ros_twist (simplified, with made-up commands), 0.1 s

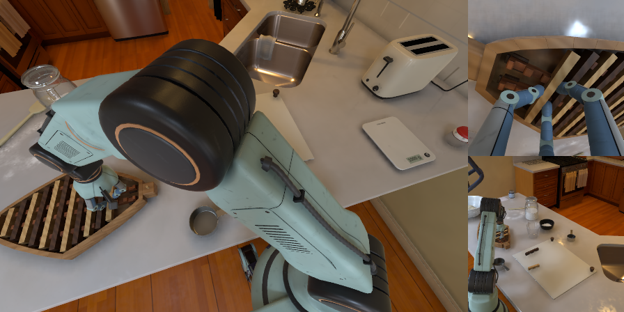R 329 497 49, 2 21 -98, 3 98 21, 24, tips 0 -12 147, 20 13 147, -20 13 147. Base. Camera 37 190 596, 49 -15 -86, -30 -96 0

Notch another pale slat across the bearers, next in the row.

twist: {linear: {x: 0.001, y: 0.005, z: 0.000}, angular: {x: 0.00, y: 0.00, z: 0.00}}
gripper: {position: 0.031}
thumb: {thumb_x: 0.000, thumb_y: 0.000, thumb_z: 0.000}
index: {index_x: -0.010, index_y: 0.000, index_z: -0.010}
middle: {middle_x: 0.010, middle_y: 0.000, middle_z: -0.010}
cmd_vel: {linear: {x: 0.000, y: 0.000}, angular: {z: 0.00}}
